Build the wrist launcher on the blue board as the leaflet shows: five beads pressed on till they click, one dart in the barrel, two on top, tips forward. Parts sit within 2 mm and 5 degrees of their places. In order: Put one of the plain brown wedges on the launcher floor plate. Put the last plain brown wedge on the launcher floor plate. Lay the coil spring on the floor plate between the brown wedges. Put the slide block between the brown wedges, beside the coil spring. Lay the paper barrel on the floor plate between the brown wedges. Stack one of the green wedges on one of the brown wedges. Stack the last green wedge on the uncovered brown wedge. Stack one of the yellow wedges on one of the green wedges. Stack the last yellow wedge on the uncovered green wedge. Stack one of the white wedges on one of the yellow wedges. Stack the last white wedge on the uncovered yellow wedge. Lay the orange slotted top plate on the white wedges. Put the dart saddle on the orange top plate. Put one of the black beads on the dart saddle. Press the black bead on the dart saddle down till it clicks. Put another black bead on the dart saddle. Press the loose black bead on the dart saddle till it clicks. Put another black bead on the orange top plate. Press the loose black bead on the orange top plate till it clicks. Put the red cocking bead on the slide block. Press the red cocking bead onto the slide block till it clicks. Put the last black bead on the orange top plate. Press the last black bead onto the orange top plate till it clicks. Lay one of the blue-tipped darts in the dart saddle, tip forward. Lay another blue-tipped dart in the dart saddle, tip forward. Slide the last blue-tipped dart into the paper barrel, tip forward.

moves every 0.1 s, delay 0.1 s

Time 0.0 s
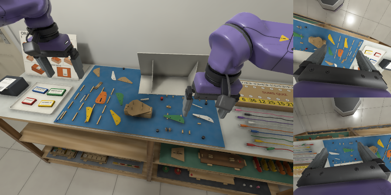C546 R540586315500600500400500505094e607529264 L431576347500600500400500505094e395529272

hold
L494507492
L485519480
L475531469500499500500
L469539461e455536471
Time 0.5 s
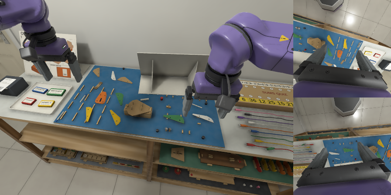C546 R540586315500600500400500505094e606529264 L426581342500600500400500505094e389532267

L467541459e450554472
L468543458e450570473
L469543460499499500500e457578473
L470545460e466583471
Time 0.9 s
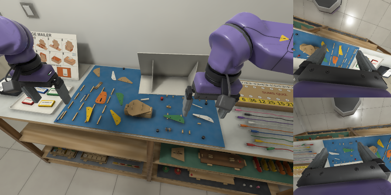C546 R540586315500600500400500505094e607529265 L415597327500600501400500504094e373552257

L470547462
L471550464500499501500e485578465
L475552470e493567464
L481554476499499501500
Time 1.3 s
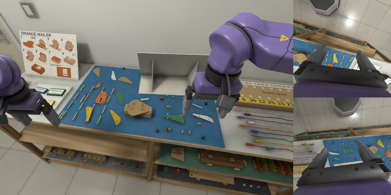C546 R540586315500600500400500505094e607529265 L406614316501600501400501503094e367579246

L487544484
L494526492
L498510497
hold
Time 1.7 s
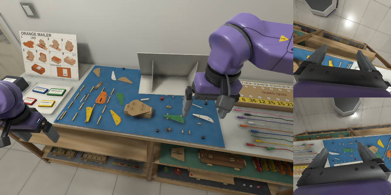C546 R540586315500600500400500505094e607529265 L404623313500600500400500503094e367588240

hold
hold
B500500501
B500500505
B500500514
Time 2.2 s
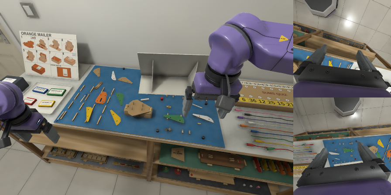C546 R540586315500600500400500505094e607529265 L404623312500600500400500503094e367588240

B500500525
L499500499 B500500536
B500500545
R498500500 L498500499500499500500 B500500554
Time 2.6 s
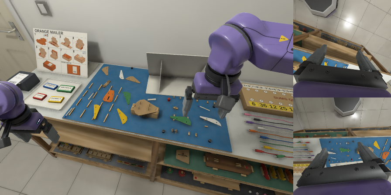C546 R540586315500600500400500505094e606529265 L404623312500600500400500503094e367588240

B500500562
B500500570
B500500576
B500500580
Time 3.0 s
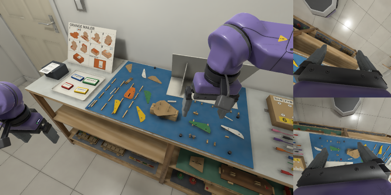C546 R539586315500600500400500505094e608529262 L404623312500600500400500502094e367588243

L499500499 B500500584
B500500587
L500500499 B500500589
B500500588
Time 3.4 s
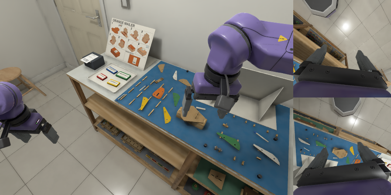C546 R540586315500600500400500505094e606529265 L403623312500600500400500502094e367589240

B500500588
R500499500 B500500585
B500500582
B500500577
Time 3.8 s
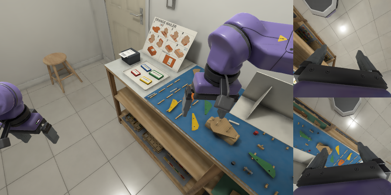C546 R539586316500600500400500505094e606529265 L404623312500600500400500502094e367589240

B500500571
B500500564
B500500556
B500500548
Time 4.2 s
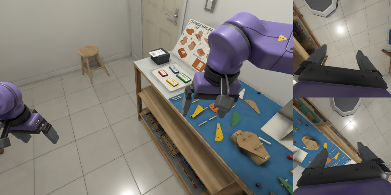C546 R539586316500600500400500505094e607529263 L404623312500600500400500502094e367589242

L501500500 B500500538
R501500499 L501500501 B500500528
B500500518
R502500499 L501499501
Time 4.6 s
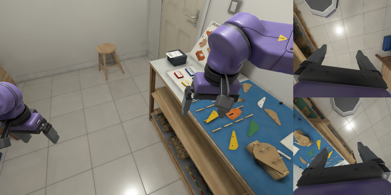C546 R540586315500600500400500505094e607529265 L404623312500600500400500502094e367588240

R502500500 L502499501 B505500502
B514500499
B526500499
B537500499
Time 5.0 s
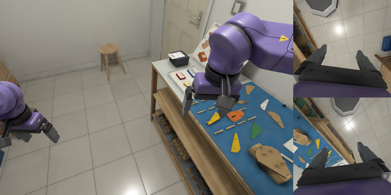C546 R540586316500600501400500505094e607529266 L404622313500600500400500502094e367588242

L500502504 B547500500
B555500500
B561500499
B567500499
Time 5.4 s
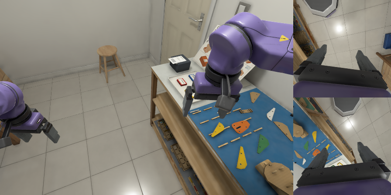C546 R540586316500600500400500505094e607529265 L404623313500600500400500502094e367588241

B571500499
B574500500
B574500499
B573500499
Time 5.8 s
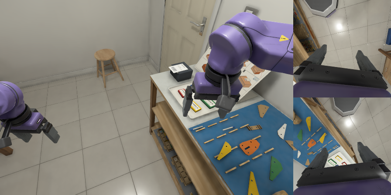C546 R540586315500600500400500505094e606529261 L404623312500600500400500502094e367588236

R500500499 B570500499
B565500500
B559500500
B551500500
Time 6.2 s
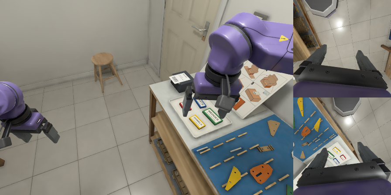C546 R540586315500600500400500505094e606529264 L404623312500600500400500502094e367588240

B542500500
B531500500
B521500499
hold
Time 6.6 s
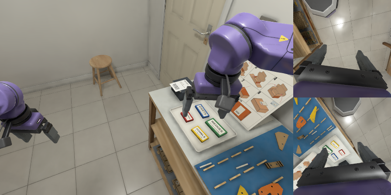C546 R540586315500600500400500505094e607529264 L404623312500600499400500502094e367588239

B502500497
B499500493
B500500486
B500500479
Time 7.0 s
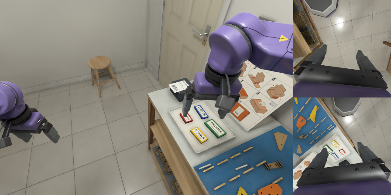C546 R540586316500600500400500505094e607529265 L404623313500600500400500502094e367588241

R502501502 L501500502500501500500 B500500472
L501500501 B500500465
B500500459
B500500454
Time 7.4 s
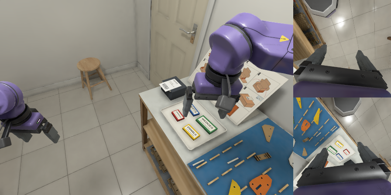C546 R540586315500600500400500505094e607529264 L404623313500600500400500503094e367588240

L501500500 B500500448
B500500443
L501500501 B500500437
B500500433
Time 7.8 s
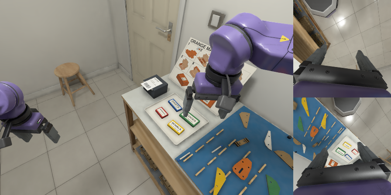C546 R540586315500600500400500505094e606529267 L404623313500600500400500503094e366588237

R501500499 B500500428
B500500425
B500500421
B500500417
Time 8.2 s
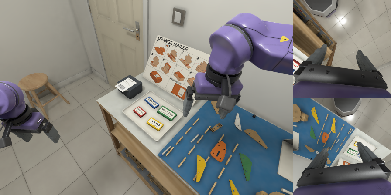C546 R540586315500600500400500505094e607529264 L404623313500600500400500503094e367588240

L501500500 B500500414
B500500412
B500500410
B500500408
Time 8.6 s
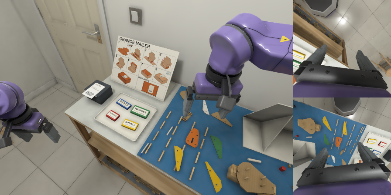C546 R540586315500600500400500505094e607529264 L404623313500600500400500503094e367588240

B500500407
B500500406
R501499499 B500500406
B500500406
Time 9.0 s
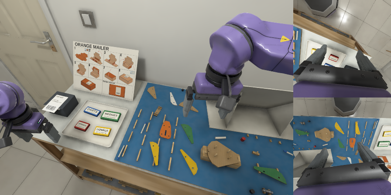C546 R540586315500600500400500505094e607529264 L404623313500600500400500503094e367588240

B500500408
B500500409
B500500411
B500500413
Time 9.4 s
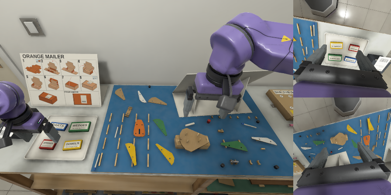C546 R540586315500600500400500505094e607529264 L404623313500600500400500503094e367587241

B500500416
R500500500 B500500419
B500500422
B500500426
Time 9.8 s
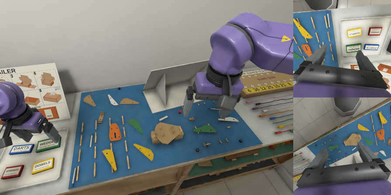C546 R540586315500600500400500505094e607529264 L404623313500600500400500503094e367587240

R499500500 B500500431
B500500436
B500500441
L499500500 B500500446
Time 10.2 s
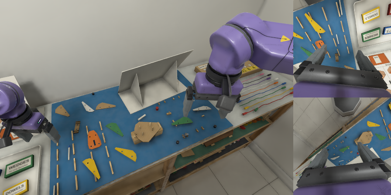C546 R540586315500600500400500505094e606529266 L404623313500600500400500503094e366588238

B500500451
B500500457
L499500499 B500500463
B500500470
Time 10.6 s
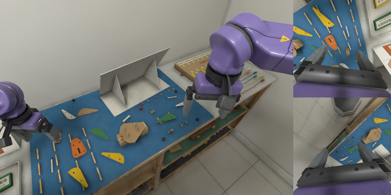C546 R540586315500600500400500505094e606529265 L404623313500600500400500503094e366588239

R499500500 B500500476
B500500483
L499500499 B500500490
R499500500
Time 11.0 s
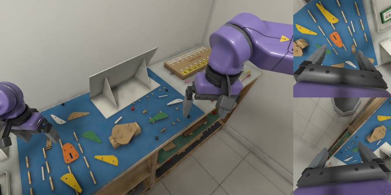C546 R540586315500600500400500505094e607529264 L404623313500600500400500503094e367588240

hold
hold
hold
hold
R500501500 L500501500
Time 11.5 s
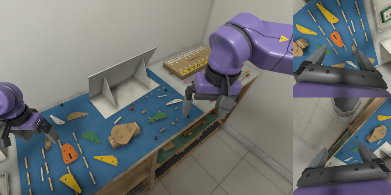C546 R540586315500600500400500505094e607529264 L404623312500600500400500503094e367588240

R500506500e500506500 L500506500e500506500
R500514500e500514500 L500514500e500514500
R500522500e500522500 L500522500e500522500
R500524500e500525500 L500524500e500525500
R500520500e500521500 L500520500e500521500
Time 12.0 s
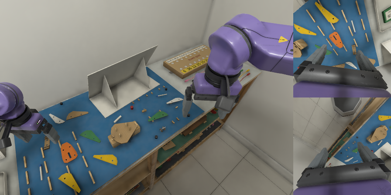C546 R540586315500600500400500505094e607531265 L404623312500600500400500503094e367590240

hold
hold
hold
hold
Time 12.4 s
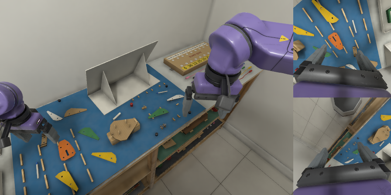C546 R540586315500600500400500505094e607529265 L404623312500600500400500503094e367588240

hold
R503502500500501500500 L500501503500501500469
R518510496500507500500 L500504516500505500500
R535518492500515500500 L499507532500512500500
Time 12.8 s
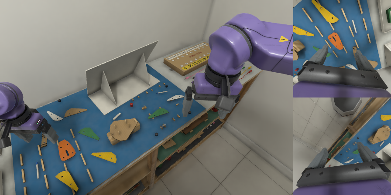C546 R541587315500600500400500507094e608530264 L404623314500600500400500504063e367587241

R550526489500525500500 L497512549500521500500
R557530488500532500500 L496515559500530500500
R559532488500538500500 L495518563501537500500
R559532487500541500500e538548466 L494519565502542500500
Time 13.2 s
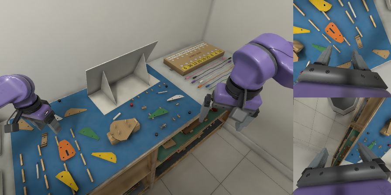C546 R558596312500600500408499538094e620539254 L402628331500600498405500533063e368568255

R559531487499543500500e536558467 L494520565502544499500
R559531487499544499500e532566468 L495520566502544499500
R559532487499544499500e525569467 L496521566502542500500
R560533486499543499500 L498522565502539500500
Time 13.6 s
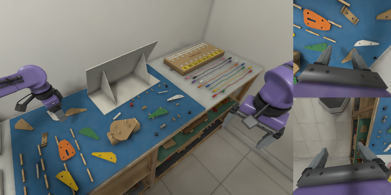C546 R578606308499600500437499578094e632560243 L400635352500600499432501574063e378558275

R559533486499540499500 L498524559502531500500
R558534486499535499500 L498524549502522500500
R550533489500527499500 L498518532502512500500
R541531490500518498500
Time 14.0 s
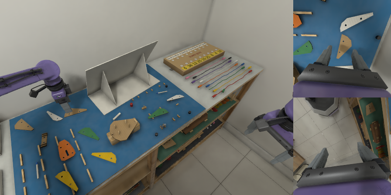C546 R599619303498600500477499597094e634583231 L399643370500600499458501591063e389563290

R526521493499510498500
R514511495
hold
hold
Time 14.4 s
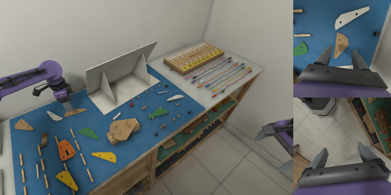C546 R604623302500600500483500598094e633589227 L399643371500600500458500591063e390563291

hold
hold
R500500500 L500500500
hold
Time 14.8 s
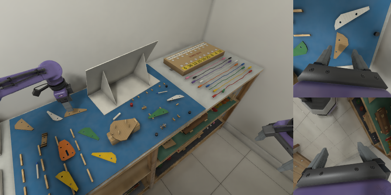C546 R604623302500600499483501598094e633588227 L399643371500600500458499591063e390563291

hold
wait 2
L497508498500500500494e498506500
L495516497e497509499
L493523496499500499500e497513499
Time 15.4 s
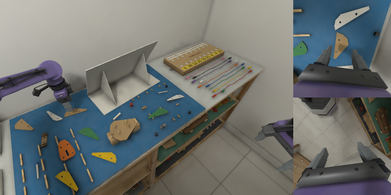C546 R604623302500600499483501598094e633588227 L398644370500600500458499591057e389565291

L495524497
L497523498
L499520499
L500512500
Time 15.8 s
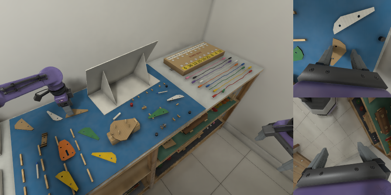C546 R604623302500600499483501598094e633588227 L397652369501600499458501591057e390568291

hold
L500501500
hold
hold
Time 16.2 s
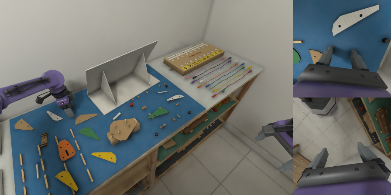C546 R604623302500600500483501598094e633588227 L397654369500600500458500591057e390569292

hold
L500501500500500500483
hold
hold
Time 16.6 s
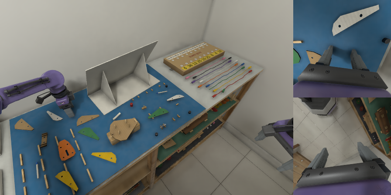C546 R604623302500600499483501598094e633588227 L397654370500600500458500591043e390569292

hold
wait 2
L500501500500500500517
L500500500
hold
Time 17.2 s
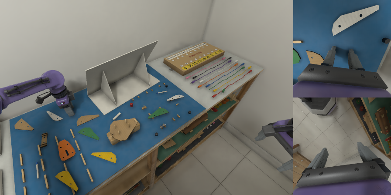C546 R604623302500600500483501598094e633588227 L397654370500600500458500591057e390569292

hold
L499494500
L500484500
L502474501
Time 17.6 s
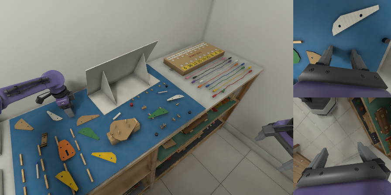C546 R604623302500600499483501598094e633588227 L397653369500600500458500591057e390568291

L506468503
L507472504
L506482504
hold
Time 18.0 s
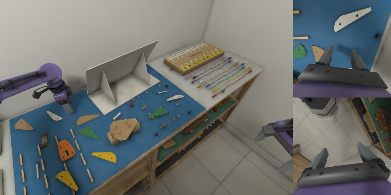C546 R604623302500600499483501598094e633588227 L399644370500600500458500591057e390564291

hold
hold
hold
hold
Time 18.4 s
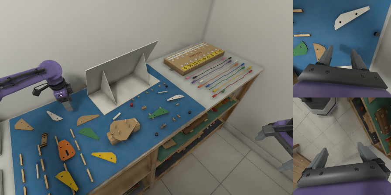C546 R604623302500600499483501598094e633588227 L399643371500600500458500591057e390564291

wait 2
L510495493500498500506
L521491486500496500500
L535491477500492500500e490488487
L542495471500489500500
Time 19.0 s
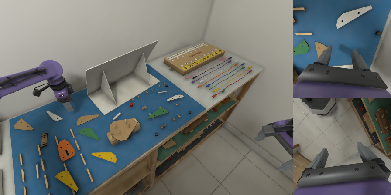C546 R604623302500600499483501598094e633588227 L403641368500600500456500590063e389561288

L544503470500490500500
L538508474499492500500
L525509482
hold
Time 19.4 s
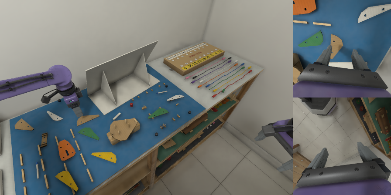C546 R604623302500600499483501598094e633588227 L417643359500600500446500584063e387558286

L504502497
L501500499500500499500
L500500500
hold
